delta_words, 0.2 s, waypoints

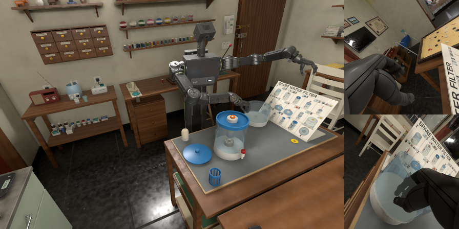R 529 706 1168, 26 97 5, 95 -26 15, 0, tips 14 33 103, 20 46 105, 4 42 104, -10 42 103, -23 44 92. L 928 437 1177, 27 94 -21, -74 34 58, 44, tips 12 -11 104, 18 -68 106, 3 -68 105, -11 -68 102, -23 -70 92. Base. Camera 1570, -3 52 86, 100 7 0

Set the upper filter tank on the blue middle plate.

R up 1 away 1 tipaway 0t502527485i497485493m500494496r500500500l501498499 L right 0 open 1t500500500i500500500m500500500r500500500l500500500 B500500500
